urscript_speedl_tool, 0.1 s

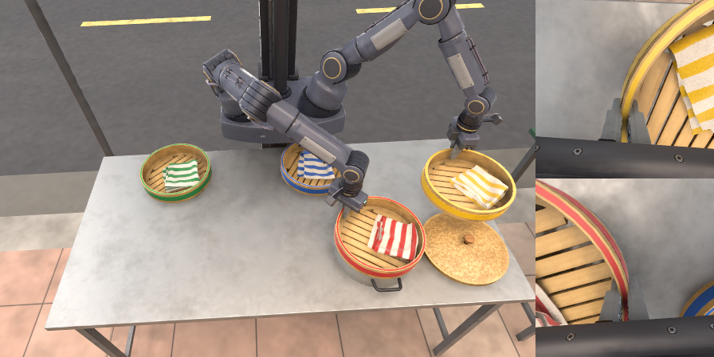R 221 952 669, -1 100 0, -74 -1 67, 6. L 611 884 860, 0 100 0, 0 0 -100, 6. Base. Camera 1796, -2 76 65, 100 2 0

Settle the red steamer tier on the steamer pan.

speedl(in_tool([0.000, 0.000, 0.000, 0.00, 0.00, 0.00]), a=5) # right
rq_move(250) # right
speedl(in_tool([0.000, 0.000, 0.000, 0.00, 0.00, 0.00]), a=5) # left
rq_move(254) # left
set_base([0.000, 0.000, 0.00])
